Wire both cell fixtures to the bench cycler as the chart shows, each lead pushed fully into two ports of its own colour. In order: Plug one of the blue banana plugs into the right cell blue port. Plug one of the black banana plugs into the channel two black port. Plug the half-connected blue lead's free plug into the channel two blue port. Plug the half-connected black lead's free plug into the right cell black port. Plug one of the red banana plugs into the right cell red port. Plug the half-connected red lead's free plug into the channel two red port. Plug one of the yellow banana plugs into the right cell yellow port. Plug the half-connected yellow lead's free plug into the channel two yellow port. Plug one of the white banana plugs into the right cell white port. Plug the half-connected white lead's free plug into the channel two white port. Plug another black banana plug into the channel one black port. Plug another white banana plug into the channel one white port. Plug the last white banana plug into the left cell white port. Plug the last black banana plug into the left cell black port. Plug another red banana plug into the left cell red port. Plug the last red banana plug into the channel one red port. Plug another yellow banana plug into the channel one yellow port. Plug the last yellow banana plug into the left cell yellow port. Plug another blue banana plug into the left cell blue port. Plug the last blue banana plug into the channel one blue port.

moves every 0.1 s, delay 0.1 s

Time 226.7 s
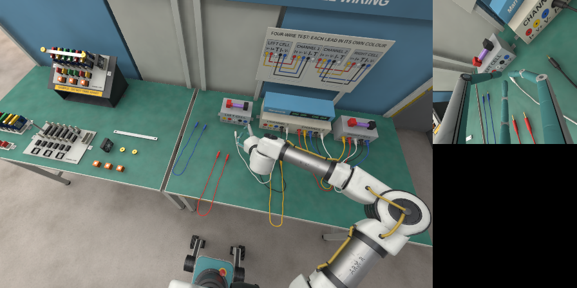C562 R533694370492559581506581442018t500485700i513508699m487508699e611620264

B501523501
hold
hold
hold
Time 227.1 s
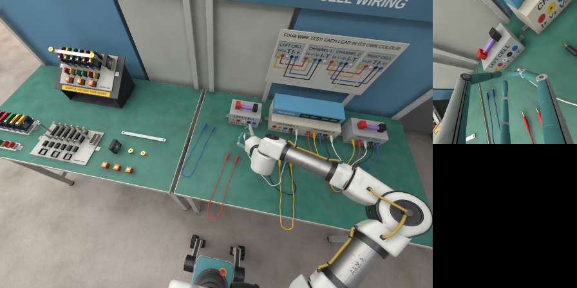C562 R535694370493559581506581442018t500485700i513508699m487508699e612620263

hold
hold
hold
R498511499 B500500500
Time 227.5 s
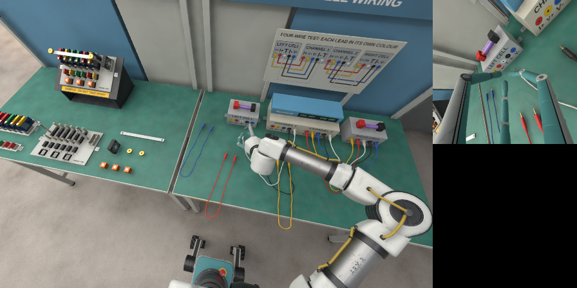C562 R533694371492558581506581442018t500485700i513508699m487508699e608620264

R500524499
R503535499500501500500e500520509
R504537499
R502537499500501500500
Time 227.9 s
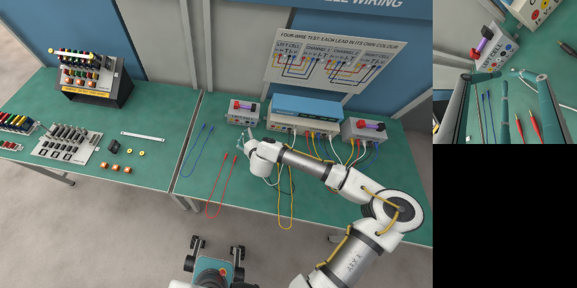C562 R534700371492559581506581442018t500485700i513508699m487508699e608624266

R502535498
R501525499
hold
hold
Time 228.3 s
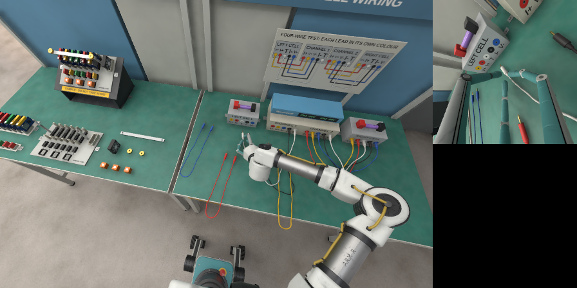C562 R535713370493559581505581441018t500485700i513508699m487508699e608631269

hold
R496503506500504499500e490501510
R494508513500507500500e482505518
R492511518500509500500
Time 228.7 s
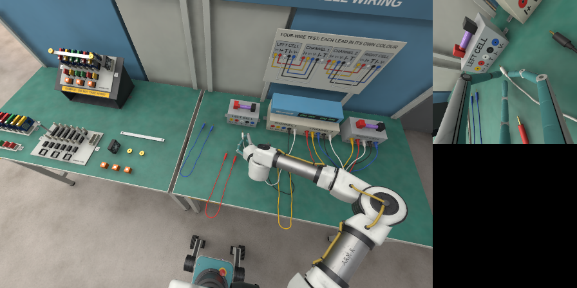C562 R535714372495559581504581441018t500485700i513508699m487508699e607632270

R493512517500508500500
R495510512
R497508506
R499505502
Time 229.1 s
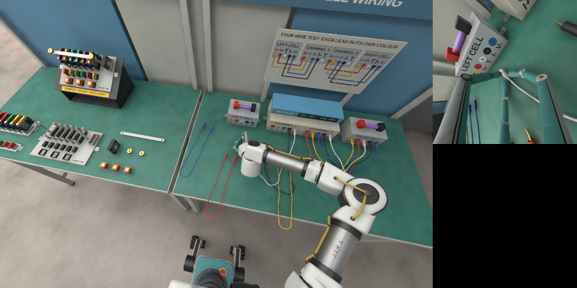C562 R533718377501559581499581441018t500485700i513508699m487508699e601634276

hold
hold
Rm499502501
Ri500503501m499503501
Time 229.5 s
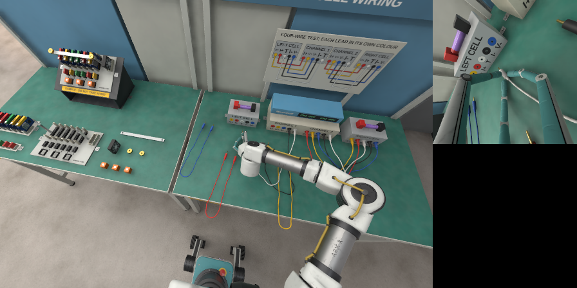C562 R533719378501559581499581441016t500485700i513506699m487506699e600635277

R499501500m499504501
Ri500504501
Ri501504501
Rt500505500i497501501m503501501
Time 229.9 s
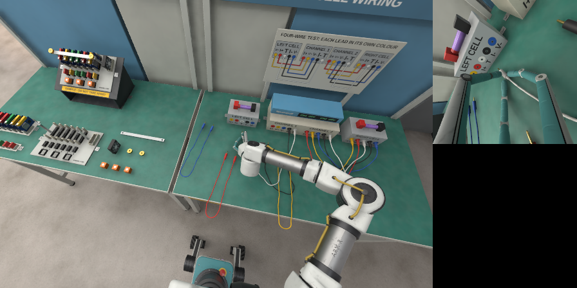C562 R533719378501559581499581441016t500485700i513506699m487506699e600635277

R500501500t500504499i496500499m503500499
R501501500t500503499i496499499m504499499
Rt500503499i496499499m504499499
R501500499
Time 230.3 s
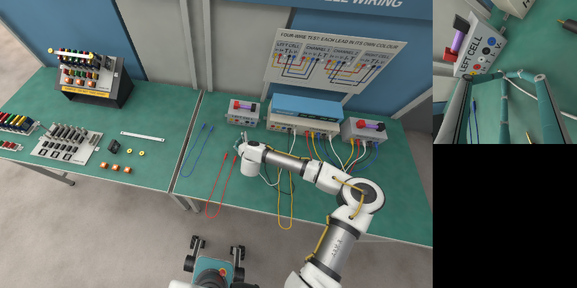C562 R533719378501559581499581441008t500489699i510504698m490504698e600635277

hold
Rt500501500
hold
hold
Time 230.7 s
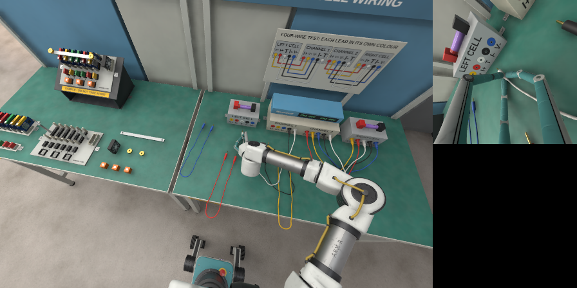C562 R534719378501559581499581441007t500490699i509504698m491503698e601635277

R499499499
R499498499
R499497500
R499495500
R499491500
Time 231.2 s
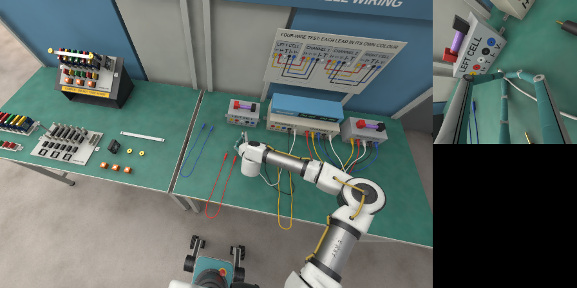C562 R534719377501559581499581441007t500490699i509504699m491504699e601635277

R499487499
R499482499e500490497
R499481499
R498485499
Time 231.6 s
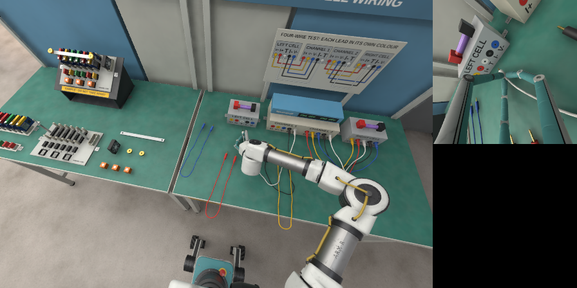C562 R534715377501559581499581441007t500491699i509504699m491504699e601633276

hold
hold
hold
R498488500
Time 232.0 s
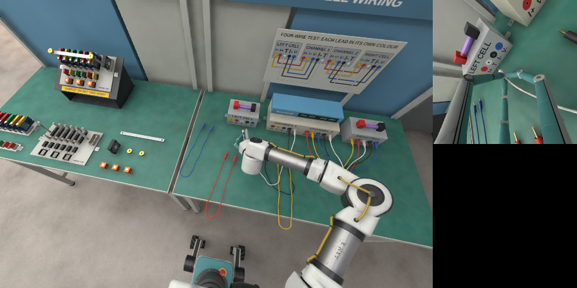C562 R534712377501559581499581441007t500491699i509504699m491504699e601631275

R497478500500501500500
R491473502502505500500
R485477503503510499500e477491514
R479487507504513499500e466496523
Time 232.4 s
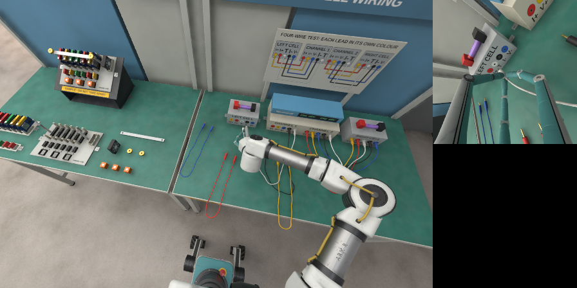C562 R532706378503558581497581442007t500491699i509504699m491504699e600629275

R479495509504514499500
R485503511503510499500
R492510512
R499514512
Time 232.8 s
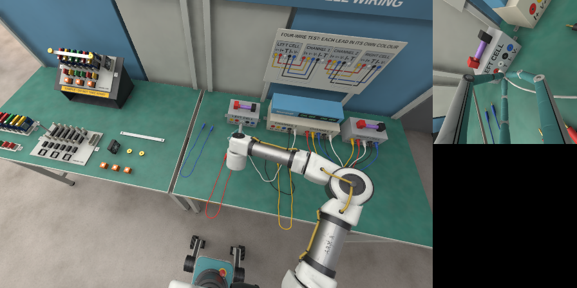C562 R528705381516555582490584446007t500491699i509504699m491504699e589628282

R502515512
R501511508
hold
R499500500501500500500
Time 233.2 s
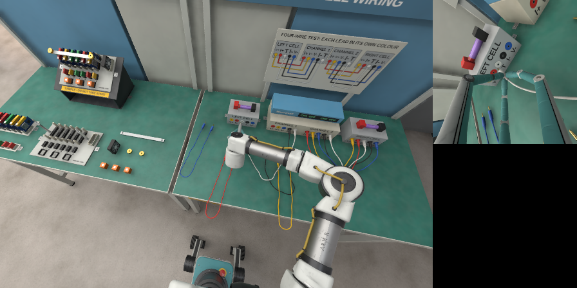C562 R528710385516555582490584446007t500491699i509504699m491504699e587632284

hold
hold
R502500500500504500500
R505500501500507500500
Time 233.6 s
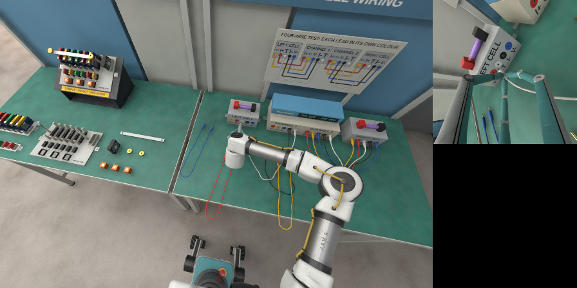C562 R528710385516554583490584447007t500491699i509504699m491504699e587632285

R504500502
R503499504500504500500
R501498505
R500498507e496500502
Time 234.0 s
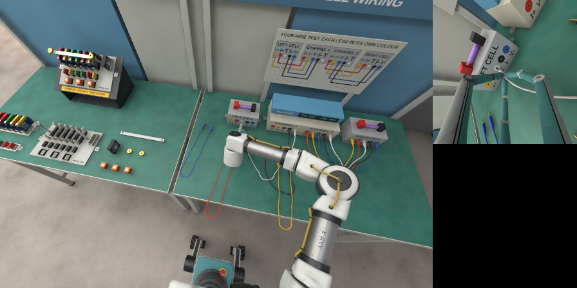C562 R530710386521554581486584447007t500491699i509504699m491504699e585633286

hold
hold
R500499500
hold
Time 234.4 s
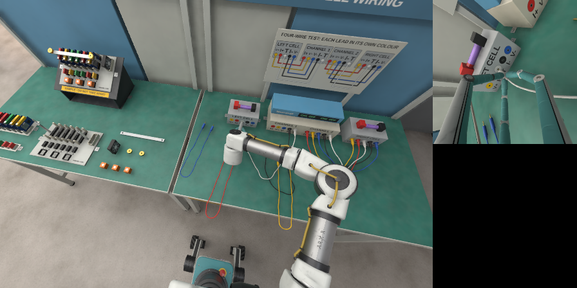C562 R530710388522554581486584448007t500491699i509504699m491504699e584632286

hold
hold
hold
R500497503500498500500t500505498i492497497m508496497
R501496506500496500500t500512495i484492493m516491493
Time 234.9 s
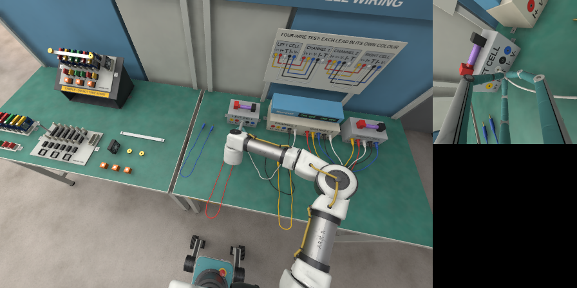C562 R531710388522554581486584448007t500491699i509504699m491505699e584632286

R503496509500494500500t500517493i476487489m524487489
R503496509500495500500t500511495i480489491m519489491
R503497510t500503499i486492494m513491494
R502498510t500503499
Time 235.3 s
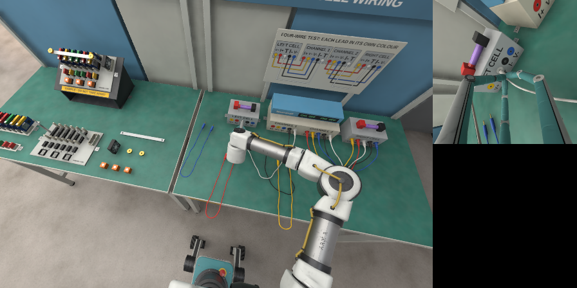C562 R531709390517555582489584446000t500498695i508504698m493505698e586632285

R502498511t500504499i485491493m515491493
R503498511t500504499i484490493m516490493
Rt500502500i485490494m515490494
hold
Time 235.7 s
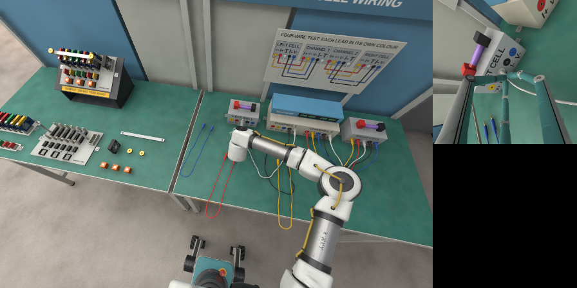C562 R531709392516555582489583446000t500499695i508505698m492506698e586633286

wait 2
R501499503
R500500500
R499500497
R499501496
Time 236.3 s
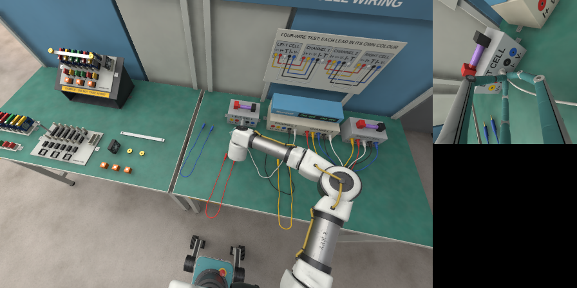C562 R531709392516555582490584446000t500499695i508505699m492506698e587633285

R499500496t500505498i484491492m517491492
Rt500507497i483491492m518491492
Rt500506498i485493493m516492493
Rm515493494
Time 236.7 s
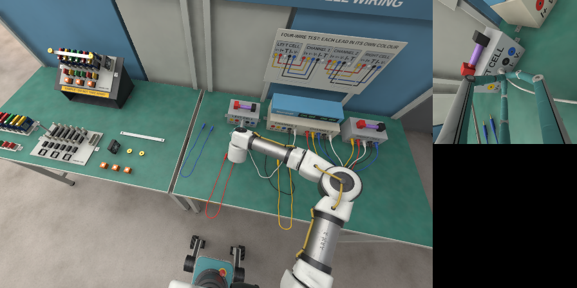C562 R531710391516555582490584446000t500498696i506502698m493502698e587633285

Rt500506498i484493493m516492493
Rt500505498i486494494m514493494
R499499499t500501499i491497496m510496496
R499499498t500493502i500502500m501501500
R498497497t500488504i506506502m494505502
R498493495i506506502m494506502
R497484490t500494501m494506501e504490495
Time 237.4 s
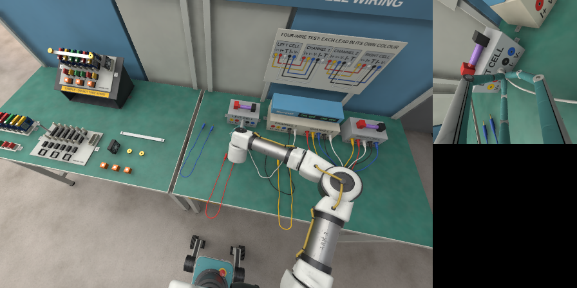C562 R531710390517555582489584446006t500490698i508504698m491503698e587633285

R499477484t500498500m498502500e508484491
R508477475e517483485
R520483469499500500500e528488479
R533491464498500500500e538492472
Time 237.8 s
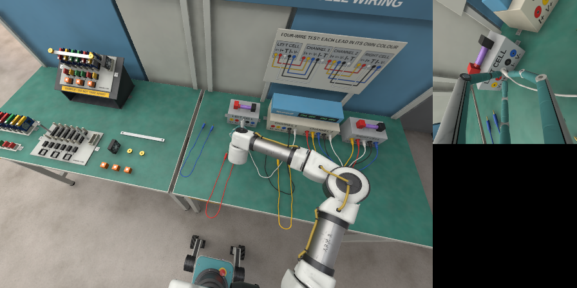C562 R531705387516554582489584447018t500485699i513508700m486508699e589629282

R540496460e544494466
R543498458498500500500e545496462
R543499457498500500500e544497459
R543499459497500500500e542501457
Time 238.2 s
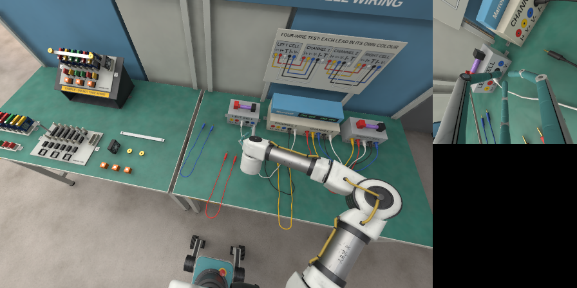C562 R544702373516556581489583445018t500484699i513508700m486508699e603626272

R541502460e538502457
R535509466498501500500e532507464
R526517473
R517526481499500500500
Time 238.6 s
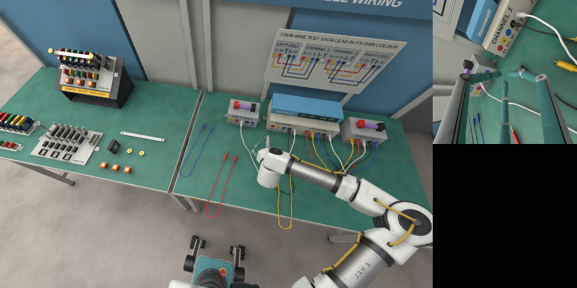C562 R558703360516558580489582443018t500484699i513508700m486508699e616626258

R511530487499500500500
R506523492
hold
R499502498
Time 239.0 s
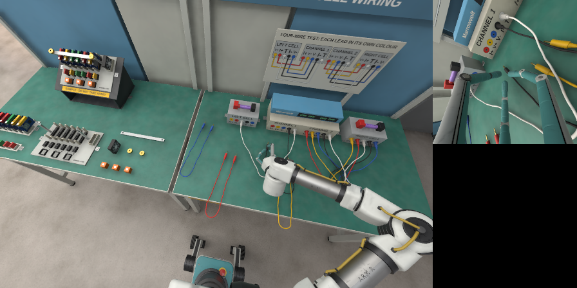C562 R564713355516559579489581442018t500484699i513508700m486508699e621632254

hold
hold
R499507508500503500500
R500514514500505500500e488507519
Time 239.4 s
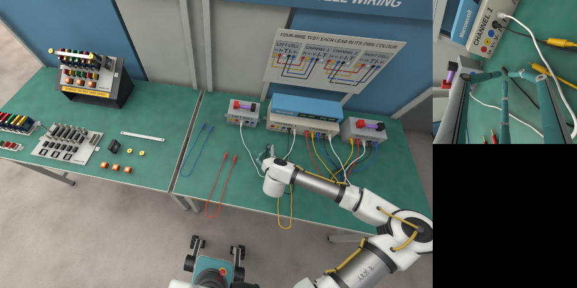C562 R564714355516559579489581442018t500484699i513508700m486508699e621632254

R500518515500505500500
R501514511
R501507504
hold
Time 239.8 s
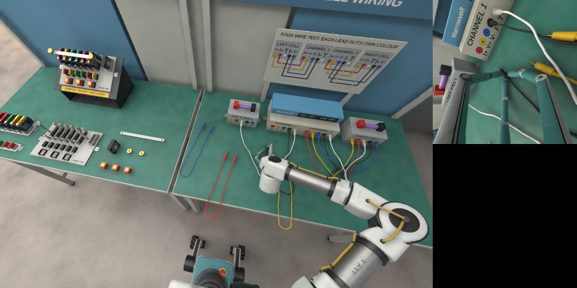C562 R565718359520559579486581443017t500484699i513507699m487507699e617634259

hold
hold
Ri501504500m500503501
hold
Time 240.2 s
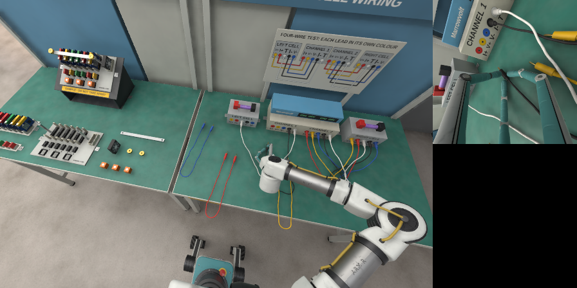C562 R565719360520558579486581443016t500484699i513505699m487505699e617635260

Rt500503500i498502501m501502501
Rt500505500i497500501m504500501
R499501499t500505500i496500501
Rt500503499i496500499m504500499
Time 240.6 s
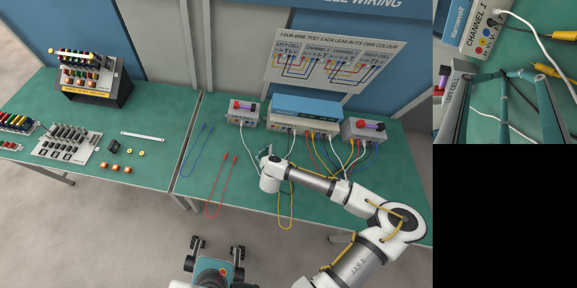C562 R565719360520559579486581443011t500488699i511504699m489504699e617635260

hold
Rt500501500i498502500m501502500
Rt500500501
Rt500501500i497500500m503500500
Rt500502499i496500499m504500499
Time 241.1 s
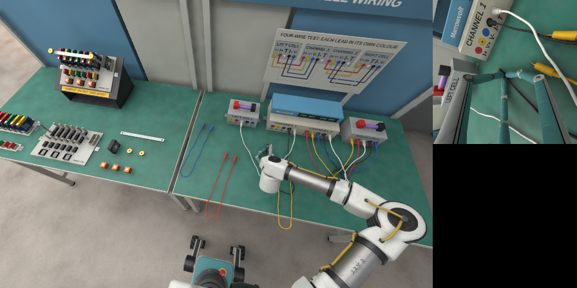C562 R565719360520559579486581443007t500490699i509503699m491503699e617635260

Rt500503499
Rm504500499
R499499499
R499498499
R499497499i497500499
R499495499
R499492499
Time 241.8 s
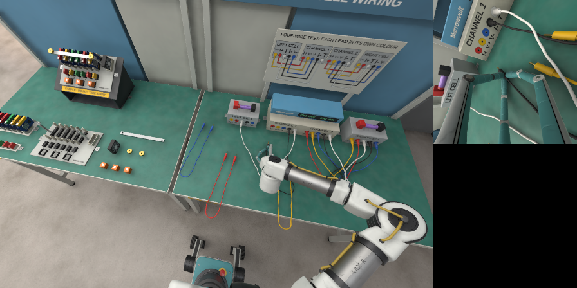C562 R565719359520559579486581443006t500491699i509504699m491504699e617635260

R499488499i496499499
R498484499m504498499
R498481499m503499499e501490495
R498484499i497499499
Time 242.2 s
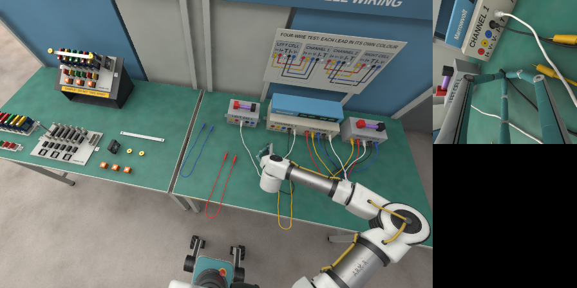C562 R565717359520559579486581443006t500492699i509504699m491504699e618633259

Rt500499500i498499499
Rm502500499
Ri498500500
Rt500501499i497499499m503499499
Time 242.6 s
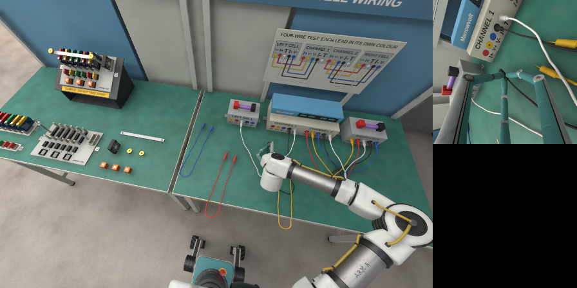C562 R565713359520559579486581443007t500491699i509504699m491504699e618631258

Ri496499499
Rt500501500
R494494503
R485486509
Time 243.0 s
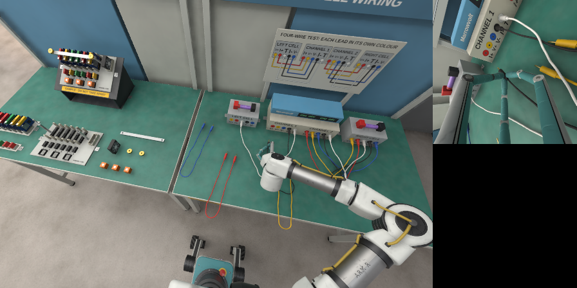C562 R565712359520559579486581443006t500491698i509504699m491504699e618631258

R475480515
R467478519e477488523
R461481523501499499500
R455486527502498499500
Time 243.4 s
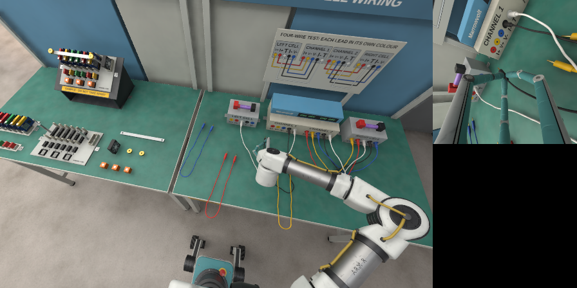C562 R558708364520559579486581443006t500492699i509504699m491504699e613628263

R450491530503497499500e465501534
R449495531504496499500e461503534
R456498529504496499500
R470505525
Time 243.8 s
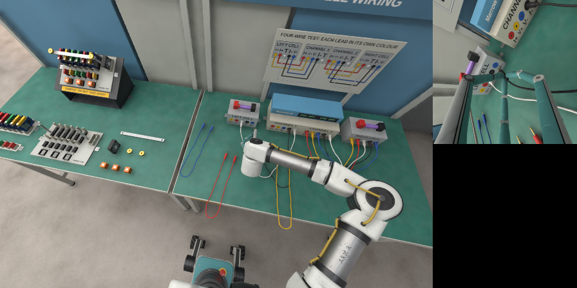C562 R542704373518556581488583445006t500492699i509504699m491504699e600627274

R485512521
R496518518
R500516514
hold
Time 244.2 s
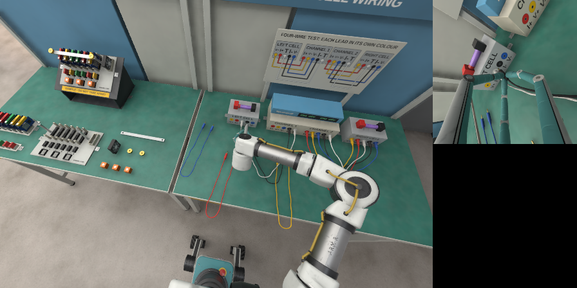C562 R535707382517555582490584446006t500492699i509504699m491504699e593630281

hold
hold
R499499499
hold
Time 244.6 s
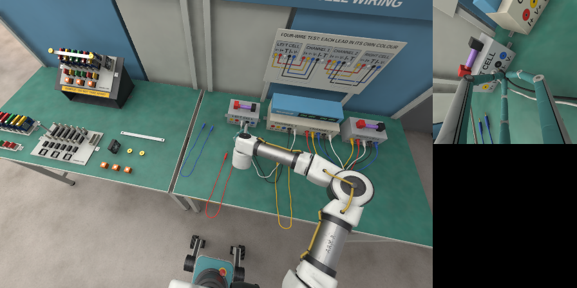C562 R535710384516554582490584446006t500492699i509504699m491504699e593632282

R501500499501501500500
R503500500503503500500
R504501501503504499500
R503500503
R502499504501502499500
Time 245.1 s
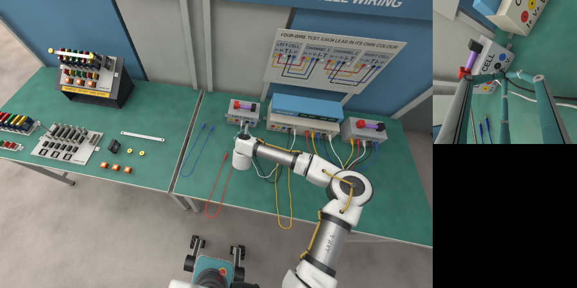C562 R537710384518553583489585449006t500492699i509504699m491504699e593633282

R501498506e497500502
R500498506
hold
hold
